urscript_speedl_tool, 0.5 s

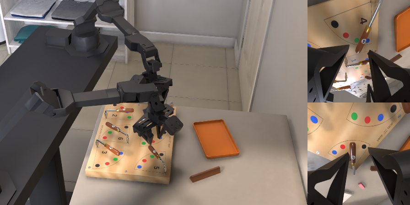R 33 961 1046, 8 100 4, 71 -9 70, 40. L 38 967 1248, 15 95 -26, 79 -28 -54, 40. Camera 1034, 2 61 79, 100 -3 0

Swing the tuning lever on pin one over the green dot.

speedl(in_tool([0.123, 0.183, 0.018, -0.51, -0.23, -0.73]), a=5) # right
rq_move(102) # right
speedl(in_tool([0.022, -0.076, -0.171, 0.33, 0.13, 0.11]), a=5) # left
rq_move(99) # left
